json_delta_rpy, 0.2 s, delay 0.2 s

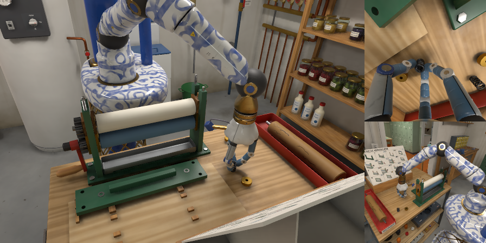R 551 243 27, 0 -1 -100, -47 88 -1, 12, tips 0 -29 146, 6 2 147, -6 2 147. Base. Camera 987 -125 519, -77 34 -54, 39 92 2

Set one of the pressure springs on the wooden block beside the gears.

{"arm": {"position": {"x": -0.3, "y": 0.2, "z": 16.3}, "grip": 0.07}}
